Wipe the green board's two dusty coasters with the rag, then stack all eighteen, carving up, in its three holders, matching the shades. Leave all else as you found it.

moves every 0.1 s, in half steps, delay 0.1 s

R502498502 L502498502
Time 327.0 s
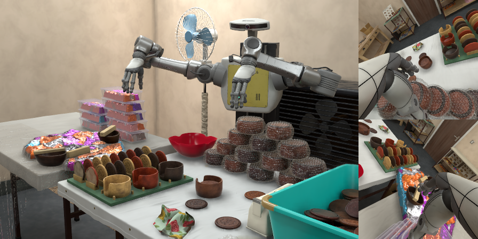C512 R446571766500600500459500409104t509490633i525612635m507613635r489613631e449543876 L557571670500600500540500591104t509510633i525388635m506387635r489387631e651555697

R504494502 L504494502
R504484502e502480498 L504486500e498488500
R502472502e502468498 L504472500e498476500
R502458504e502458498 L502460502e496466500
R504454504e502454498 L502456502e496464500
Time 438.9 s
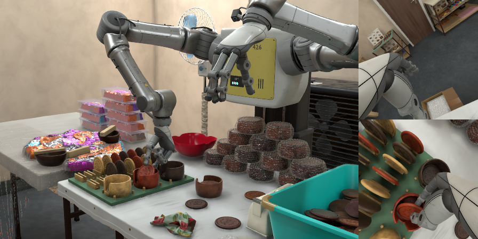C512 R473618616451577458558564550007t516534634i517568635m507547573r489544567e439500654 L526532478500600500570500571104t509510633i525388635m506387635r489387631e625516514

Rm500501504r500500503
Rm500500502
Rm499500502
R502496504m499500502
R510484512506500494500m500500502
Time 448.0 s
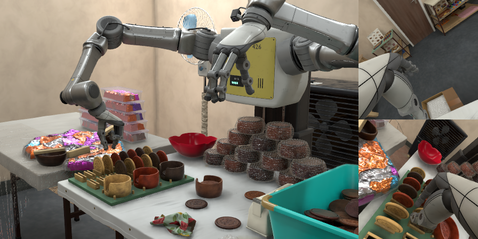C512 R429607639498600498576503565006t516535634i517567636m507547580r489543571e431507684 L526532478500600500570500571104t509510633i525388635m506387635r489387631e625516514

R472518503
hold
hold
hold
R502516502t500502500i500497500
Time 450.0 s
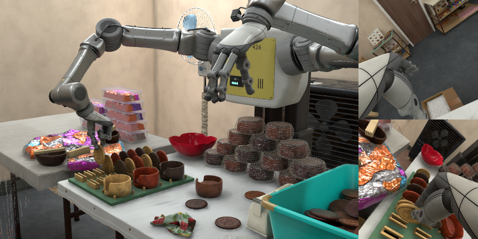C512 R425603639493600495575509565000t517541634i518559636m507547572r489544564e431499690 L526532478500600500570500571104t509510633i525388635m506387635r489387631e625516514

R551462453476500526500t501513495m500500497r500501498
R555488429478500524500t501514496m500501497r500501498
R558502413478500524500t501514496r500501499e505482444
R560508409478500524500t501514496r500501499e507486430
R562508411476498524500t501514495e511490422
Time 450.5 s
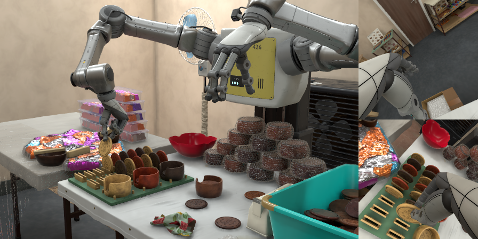C512 R438597621469591474569540560000t517541634i518559636m507548568r489546560e434492682 L526532478500600500570500571104t509510633i525388635m506387635r489387631e625516514

R560510413476498524500t501514495e516492412
R556516415478500522500t501514495e520494404
R543532435484500516500t501513495
R529542459488498510500t501513495i503486494
R514530484t500513495
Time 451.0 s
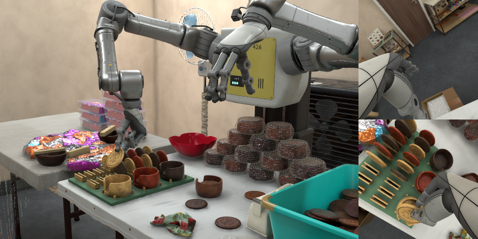C512 R451602599452578460559563551000t517541634i518559636m507548568r489546560e438492661 L527532478500600500570500571104t509510633i525388635m506387635r489387631e625516514

Rt501514495
R500500504t501514496
Rt501514495
R500502502t501514495
R498518502t501514495
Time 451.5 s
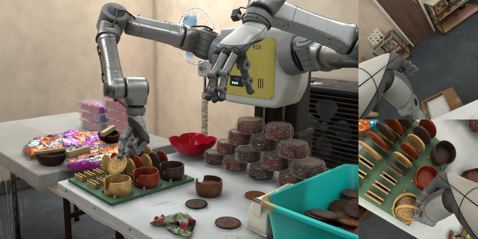C512 R452605598452577458558564550000t517541634i519559635m507548568r489546560e438493660 L526532478500600500570500571104t509510633i525388635m506387635r489387631e625516514

R496536502t501513496
R496544502t501513496
R496544502t501514495
R496536500t501514495
R496526500t501511496i500490496
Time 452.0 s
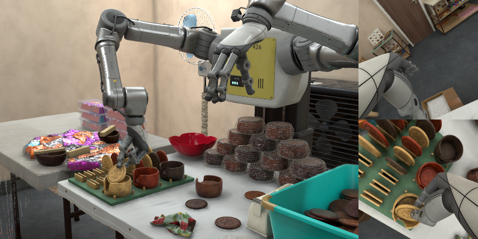C512 R451615598452577458558564551000t517541634i519559635m507548568r489546560e438500656 L526532478500600500570500571104t509510633i525388635m506387635r489387631e625516514

R498512500t500503499i500496499
Rt500499500i501500500
Ri501500500
Rt500499500i500501500
hold
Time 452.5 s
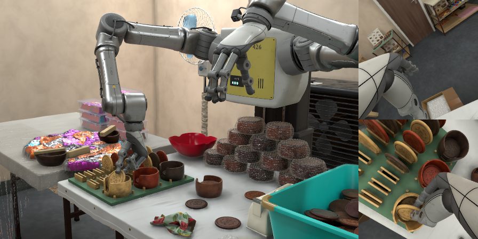C512 R450618597452577458558564551000t517539634i519560636m507548568r489546560e438502656 L526532478500600500570500571104t509510633i525388635m506387635r489387631e625516514

R500500502t500497500i500503500
Rt499496500i499506499m500499503r500499503
Ri499505500m500499507r500498506
Ri498503500m500498508r500497507
Rm500498505r500498507
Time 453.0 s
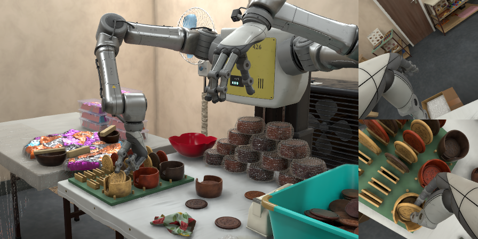C512 R450618597452577458558564551006t516535634i518566635m507547573r489545565e438502656 L526532478500600500570500571104t509510633i525388635m506387635r489387631e625516514

Rm500499504
Rr500500503
hold
Rm500501502
R502496504r500500501
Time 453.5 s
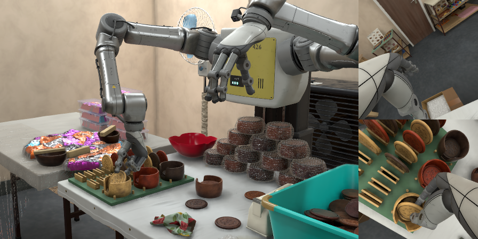C512 R450618597452577458558564551006t516534634i517567635m507546579r489543571e438502656 L526532478500600500570500571104t509510633i525388635m506387635r489387631e625516514

R512484512506502494500
R516468520512502488500
R502452522518500482500
R482446522522500476500
R460458519523500472500
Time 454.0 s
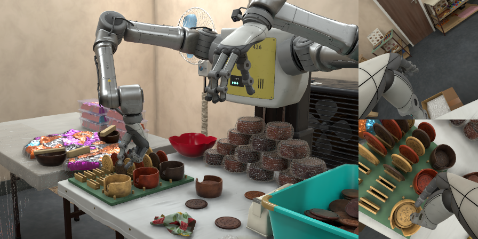C512 R451609602462587468565549557006t516534634i517566635m507546580r489543571e436500663 L527532478500600500570500571104t509510633i525388635m506387635r489387631e625516514

R442478515523500472500
R430494513524500474500
R424500513524502474500
R424502513524502474500
R426504513522500476500
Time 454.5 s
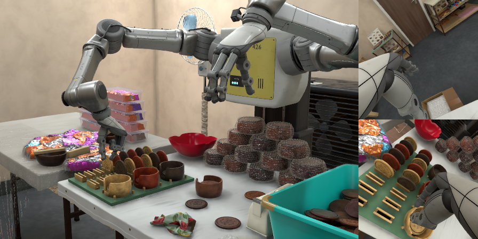C512 R434607606487599489575517564006t516534634i517566635m507546580r489543571e434510663 L526532478500600500570500571104t509510633i525388635m506387635r489387631e625516514

R436514513518500480500
R450524511516500484500
R474518506
R492506504
R500500504500500502500
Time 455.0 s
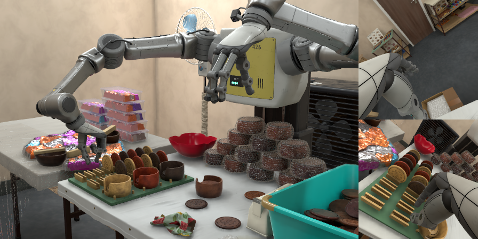C512 R424611608500600500576500565006t516534634i517566635m507546580r489543571e436520657 L526532478500600500570500571104t509510633i525388635m506387635r489387631e625516514

hold
hold
B499500500
B491501500
B476502500
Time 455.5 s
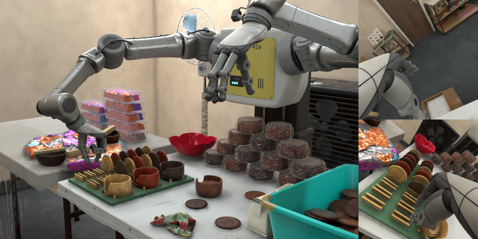C512 R424611608500600500576500565006t516534634i517566635m507546580r489543571e437520657 L527533478501600500570499571104t509510633i525388635m506387635r489387631e626516515

B462503500
B452504500
B449504500
B454504500
B465503500
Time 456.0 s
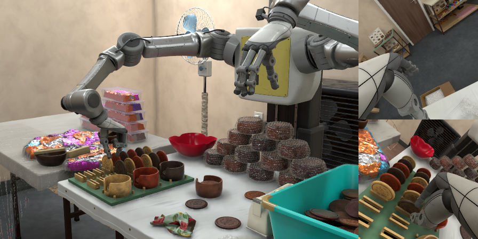C512 R444609625499600499576501565006t516534634i517566635m507546580r489543571e455520673 L547531496500600500570500571104t509510633i525388635m506387635r489387631e644516531

B482502500
hold
hold
hold
hold
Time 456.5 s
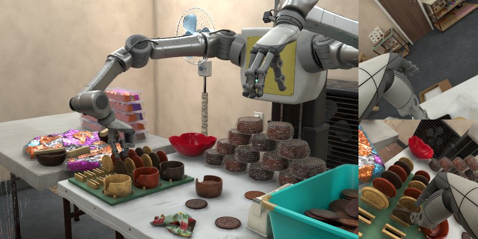C512 R446611627500600500576500565006t516534634i517566635m507546580r489543571e459521675 L548533496501600501570499571104t509510633i525388635m506387635r489387631e647516533

hold
hold
hold
hold
hold
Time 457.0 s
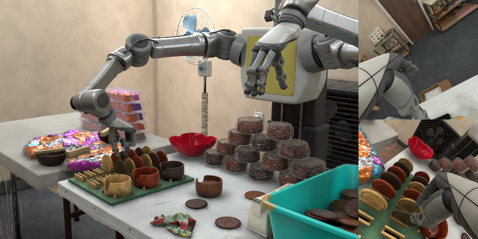C512 R446611627500600500576500565006t516534634i517566635m507546580r489543571e459520676 L549532497500600500570500571104t509510633i525388635m506387635r489387631e648516533

R502500504t500501500
R502514504t501504500i500496500
R500528502t501505500i500495500
R498532500t501505500i500495500
R500528500t501504500i501495500
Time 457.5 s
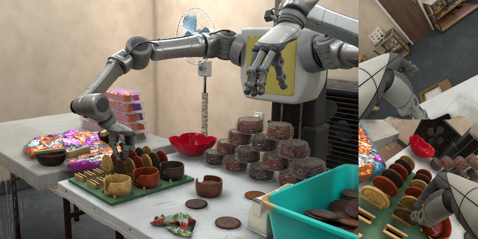C512 R446616627500600500576500565000t517539634i517562636m507546580r489543571e460524674 L549532497500600500570500571104t509510633i525388635m506387635r489387631e648516533

R502516502t500502500i500495500
R502502504i500498500
Rt501506498i501494498m499501499r500500499
Rt501512496i502489496m500500497r500500497
R500496502t502515494i503486494m500500496
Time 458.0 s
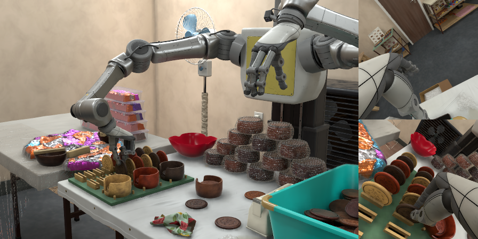C512 R446618627500600500576500565000t517540634i518559636m507547579r489543570e460526674 L549532497500600500570500571104t509510633i525388635m506387635r489387631e648516533

R500486502t501515495r500500497
R502474502t501515495i502486494m500500497r500500497
R502454504t501515495m500500497r500500497
R504438504498500502500t502514495m500500497r500500497
R514426512490500510500t501515495m500500497r500501497
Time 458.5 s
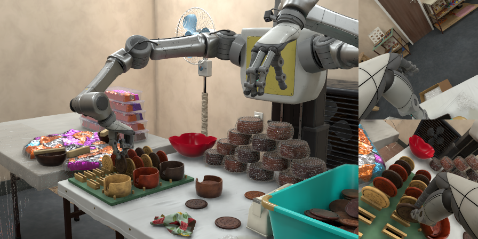C512 R446609627499600499576501565000t517541634i518559635m507547573r489543565e458519677 L549532497500600500570500571104t509510633i525388635m506387635r489387631e648516533

R528424517480500520500t501515495m500500497r500501497
R552438523476500526500t501515495m500500497r500501497
R574460525477500528500t501515495m500500497r500501498
R594484522476500526500t501515495m500501498r500501498e501442546
R606500520476500524500t501515495m500501498r500501499
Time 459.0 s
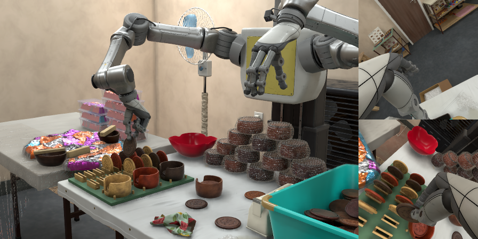C512 R461596631475594479571533562000t517541634i517559635m507547569r489545561e456497695 L549532498500600500570500571104t509510633i525388635m506387635r489387631e648516533

R612508520476500524500t501515495m500501499r500502499
R612512522476500524500t501514495
R612516522476500524500t501514495
R606520520478500524500t501515495
R584532514482500516500t501515495
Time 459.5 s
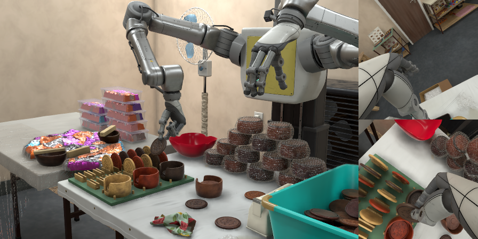C512 R489600635452578460559562551000t517541634i517559635m507548568r489547560e460488687 L549532497500600500570500571104t509510633i525388635m506387635r489387631e648516533

R554540511488500510500t501515495
R524528508t501515495
R506510506t501515495
Rt501514495
Rt501514495
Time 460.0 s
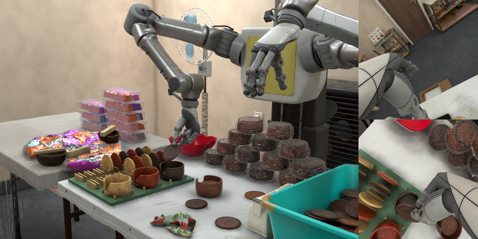C512 R496605636449574456556568548000t517541634i517559635m507548568r489547560e461492679 L549532497500600500570500571104t509510633i525388635m506387635r489387631e648516533

R502502502t501515495e502498494
R500524500t501515495e502514484
R498546498t501515495
R496550498t501515495
R494540498t501511496i502489496
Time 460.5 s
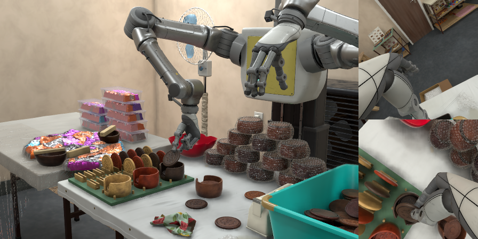C512 R496613636449574456556567548000t517541634i517559635m507548568r489547560e461498675 L549532497500600500570500571104t509510633i525388635m506387635r489387631e648516533

R496522500t500504499i500496499
R500506502t500499500i500501500
hold
Rt500499500i500501500
hold
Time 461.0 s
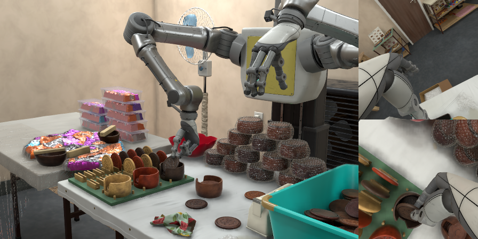C512 R495616635449574456556567548000t517539635i517561636m507548568r489547560e461501675 L549532497500600500570500571104t509510633i525388635m506387635r489387631e648516533

Rt500498500i500503500
Rt499495499i499506499m500499503r500499503
Rt499496500m500497505r500497506
Ri499503500m500499507r500497507
Rr500498507
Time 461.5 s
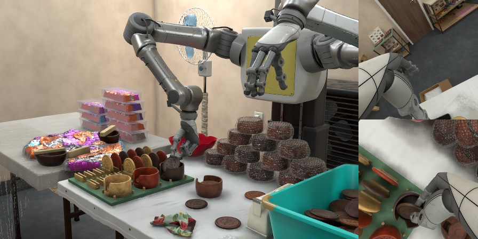C512 R495616635449574456556567548006t516535634i517567635m507546573r489544566e461501675 L549532497500600500570500571104t509510633i525388635m506387635r489387631e648516533

Rm500500503
Ri500499500m500500502r500500503
Rm499500502
Rm499500502r500500501
R502496504m500500502
R510484512506500494500m500500503
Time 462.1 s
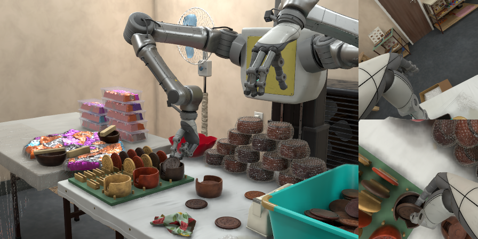C512 R495616635449574456556567548006t516534635i517567636m507546578r489543571e461501675 L549532497500600500570500571104t509510633i525388635m506387635r489387631e648516533

R516470522514500486500
R500456522520500478500m500501502
R472450517522500474500
R434464511520500474500
R404484510518500478500
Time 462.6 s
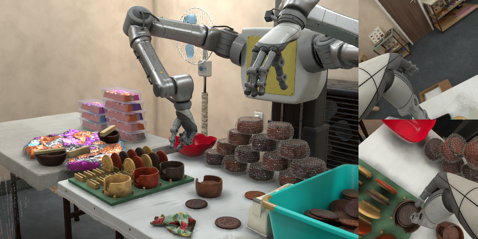C512 R491606640465588469567547558006t516534635i517567635m507547581r489543571e457495689 L549532497500600500570500571104t509510633i525388635m506387635r489387631e648516533

R390498510518500480500
R388500510518500482500
R388502508516500482500
R388500508516500482500
R390502508516500484500
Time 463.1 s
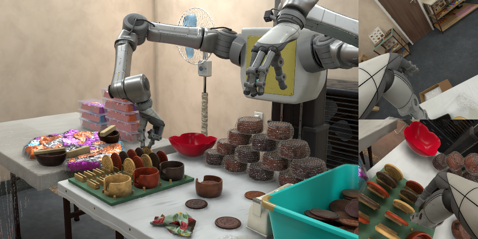C512 R462606642483597484573523564006t516534635i517567635m507547581r489543571e454503699 L549532497500600500570500571104t509510633i525388635m506387635r489387631e648516533

R390502508516500484500
R388502508516500486500
R392504508516500486500
R414514508512500488500
R440524505508500494500
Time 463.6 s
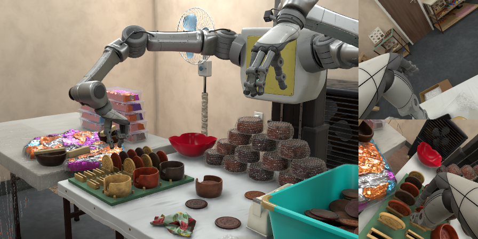C512 R435608644499600497575502566006t516534635i517567635m507547581r489543571e455516690 L549532497500600500570500571104t509510633i525388635m506387635r489387631e648516533

R470518505506500498500
hold
hold
hold
R500516504500500502500t500503500i500498500
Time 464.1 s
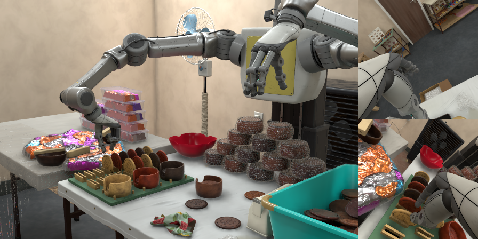C512 R431610645501600500575500566006t516534635i517567635m507547581r489543571e456520686 L549532497500600500570500571104t509510633i525388635m506387635r489387631e648516533

R500532504t501506500i501495500
R502534504
R502526504t501506500i501495500
R502514502t500501500i500495500
Ri500495500
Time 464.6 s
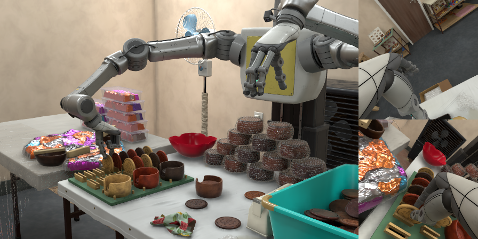C512 R431618645500600500575500566000t517540635i517561636m507547581r489543571e456526684 L549532497500600500570500571104t509510633i525388635m506387635r489387631e648516533

Rt500505499i500497499
Rt501511497i501493497m500500498r500500498
R502496502t502517494i502488495m500500496r500500497
R502488504t502517494i503486495r500500497
R502474504t501516494m500500497r500500497e502480496
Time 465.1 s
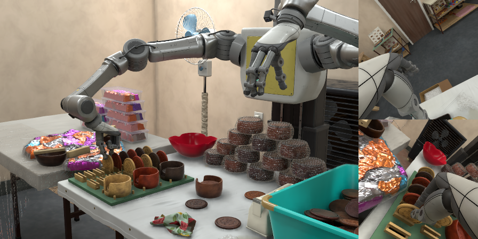C512 R431617645500600500575500566000t517541635i518560636m507547577r489543568e456525685 L549532497500600500570500571104t509510633i525388635m506387635r489387631e648516533

R504450502t501515495m500500497r500500497e500466502
R504434502498500502500t501514495i501486494m500500497r500500497e494456510
R512422506490500512500t501514495i501485494m500500497r500500497
R522420504480500522500t501514495m500500497r500501497
R534436475475500528500t501514495m500500497r500501497
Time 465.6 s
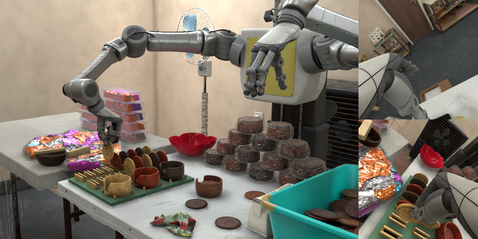C512 R433601645491599492575512565000t517542634i517560636m507547573r489544564e454507695 L549532497500600500570500571104t509510633i525388635m506387635r489387631e648516533

R541464445475500528500t501514495m500500497
R544488417474500526500t501514495m500500497r500501498
R544502401476500524500t501514495m500501497
R544510397476500524500t501514495r500502499
R544510399474500526500t501514495
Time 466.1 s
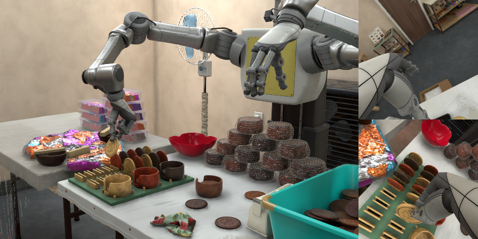C512 R443597622466589471567545559000t517542634i517560636m507548568r489546561e456499691 L549532497500600500570500571104t509510633i525388635m506387635r489387631e647516533

R546512401474500526500t501514495e519492428
R544516405476500524500t501514495e523498422
R533530425482500520500t501514495
R519544454488500512500t501514495
R510530478492498506500t501514495
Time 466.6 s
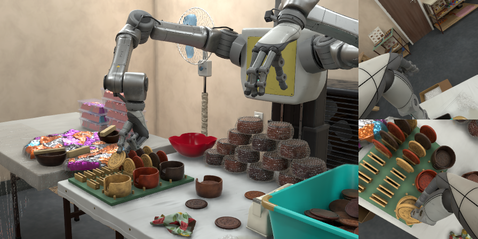C512 R451604599449575457556567549000t517542634i517560636m507549568r489547560e461500674 L549532497500600500570500571104t509510633i525388635m506387635r489387631e648516533

Rt501514495
R500500504498500500500t501514495
Rt501514495
R500504502t501514495
R498524502t501514495
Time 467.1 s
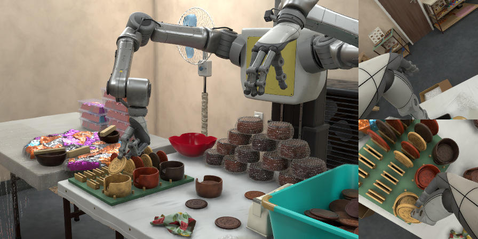C512 R452606598449573456556568548000t517542634i517560636m507548568r489547560e461501673 L549532497500600500570500571104t509510633i525388635m506387635r489387631e648516533

R494546502t501514495
R492550500t501514495
R494540496t500511497i502489496
R498522498t500504499i501496499
Rt500499500i500501500
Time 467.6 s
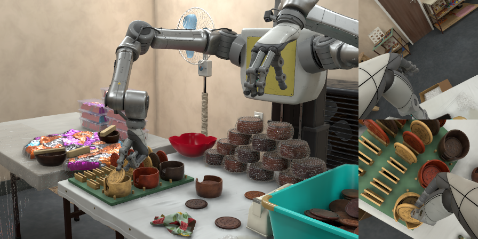C512 R450616597449574456556568548000t517541635i518560636m507548568r489547560e461509671 L549532497500600500570500571104t509510633i525388635m506387635r489387631e648516533

hold
R500498504i500501500
Rt500500499i500501500
Rt499497500i499503500
Rt499494499i499506499m500499503r500499503
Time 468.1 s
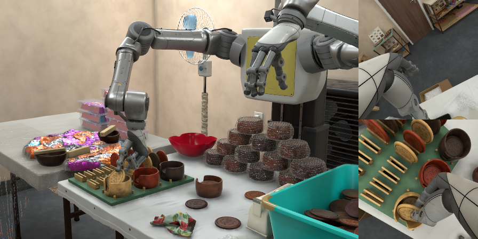C512 R450616597449574456556568548000t517539634i517563636m507548568r489547560e461509671 L549532497500600500570500571104t509510633i525388635m506387635r489387631e648516533

Rt499495500i499505499m500497505r500499506
Ri500503500m500499508r500499506
Rm500500505r500499506
Ri500499500m500500503r500498505
Rm500500502
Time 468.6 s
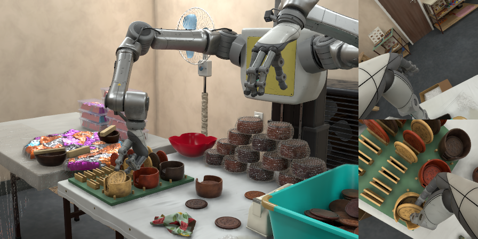C512 R450616597449574456556568548007t516534634i517568636m507547576r490544569e461509671 L549532497500600500570500571104t509510633i525388635m506387635r489387631e648516533

Rm499500502
Rm499500502r500500501
R502496504502500498500m500500502
R512482512506500492500m500500502
R522468524512500486500m500501502
R521456538518500480500
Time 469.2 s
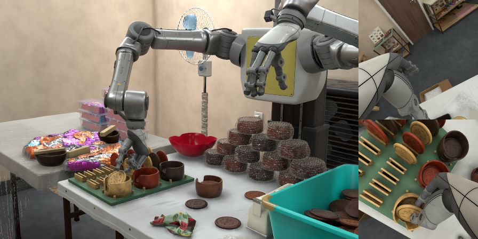C512 R452614599452577458558564550007t516534634i517567635m507546579r489544571e461507672 L549532497500600500570500571104t509510633i525388635m506387635r489387631e648516533

R511450546524500474500
R503462554525500472500
R495482562525500472500
R493496568523500472500
R491500570525500472500
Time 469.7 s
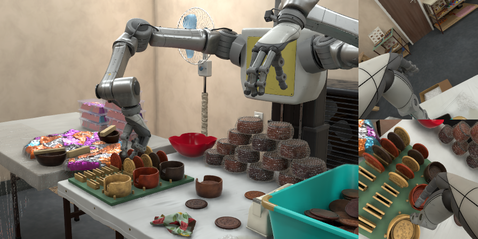C512 R454606613472593476570537561007t516534634i517567635m507547580r489544571e458508680 L549532497500600500570500571104t509510633i525388635m506387635r489387631e648516533

R491502572525500472500
R493504570525502472500
R493514562522502476500
R495524550518500480500
R499518528
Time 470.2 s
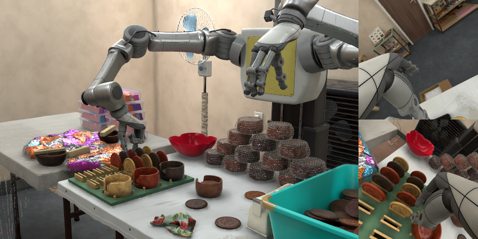C512 R453609631497600496576505565007t516534634i517567635m507547580r489544571e456515683 L549532497500600500570500571104t509510633i525388635m506387635r489387631e648516533

R500506510504500496500
R502498504502500500500
hold
R500502502t500502500i500499500
R500516502t501505500i500496500
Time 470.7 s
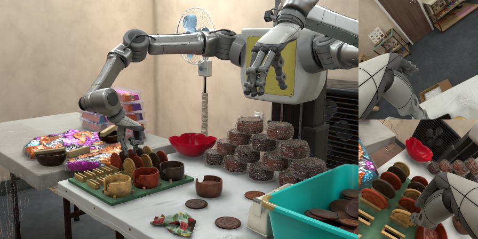C512 R454610634500600500576500565007t516534634i517567635m507547580r489544571e456517683 L549532497500600500570500571104t509510633i525388635m506387635r489387631e648516533

R500530504
R500532504t501505500i501496500e506522484
R500526502t501504500i501496500
R502514502t500499500i500496500
Ri500496500
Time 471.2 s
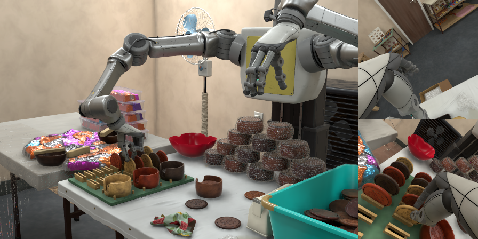C512 R453618634500600500576500565000t517539635i518561635m507547580r489544571e457521681 L549532497500600500570500571104t509510633i525388635m506387635r489387631e648516533

Ri500495500
Rt500502500
Rt501508498i501495498m500500499r500500499
R500488502t502514496i502491496m500500496r500500497
R500474502t502517494i503488494
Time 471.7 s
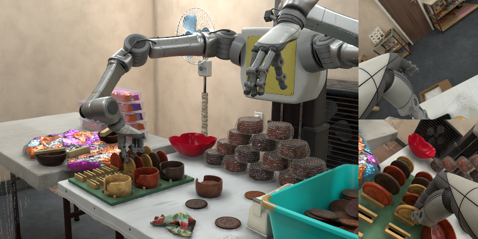C512 R453618634500600500576500565000t516538635i518558636m507547580r489544571e457520681 L549532497500600500570500571104t509510633i525388635m506387635r489387631e648516533

R502454502t501515495i502487494m500500497r500500497
R502438504498500502500t501514495i502486494m500500497r500500497
R508426506490500512500t501513496m500500497r500500497
R514426508482500522500t501514496m500500497r500500497
R516440496478500524500t501514496m500500497r500501497
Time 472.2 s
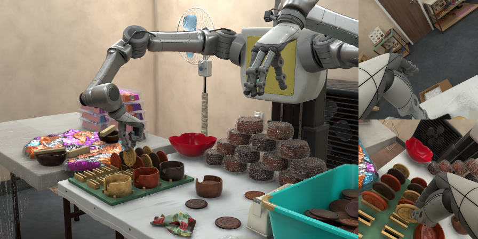C512 R454603634493600495575509565000t517540634i519558635m507547574r490544566e455506690 L549532497500600500570500571104t509510633i525388635m506387635r489387631e648516533

R512460480476500524500t501514496m500500497r500501497
R507482460476500526500t501514495m500500497r500501497
R503498446476500526500t501514495m500500497
R501508442476500526500e509486470
R501510442476500526500t501513495m500501498r499501499e509490468
